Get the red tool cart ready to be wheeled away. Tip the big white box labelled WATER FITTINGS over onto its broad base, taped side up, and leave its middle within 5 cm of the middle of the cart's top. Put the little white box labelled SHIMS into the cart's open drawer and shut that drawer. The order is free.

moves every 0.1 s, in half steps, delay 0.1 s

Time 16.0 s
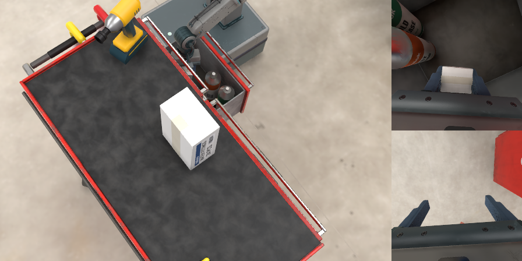C570 R339888555500600500557500418110e408867603 L497995491503597474401500488049e562903554

L500612502
L500594502
L500572504
L500552502500500500522
L500528502
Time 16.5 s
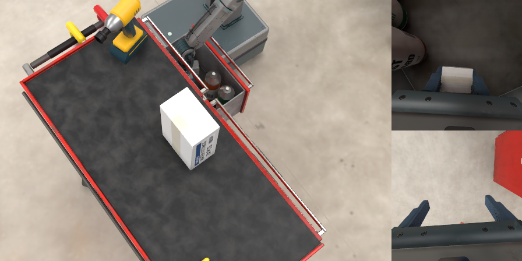C570 R339888555500600500557500418110e408867603 L497999491503597474401500489049e549905548

L502512502
hold
hold
hold
hold
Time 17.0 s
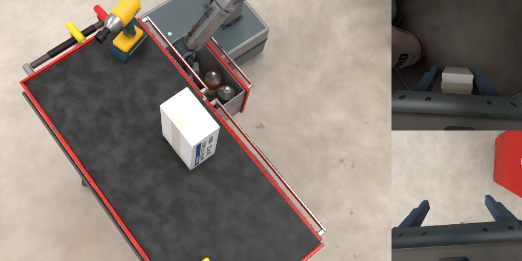C570 R339888555500600500557500418110e408867603 L497999492503597474401500488071e546905546

hold
L500476502
L500452502
L502416500
L502386500
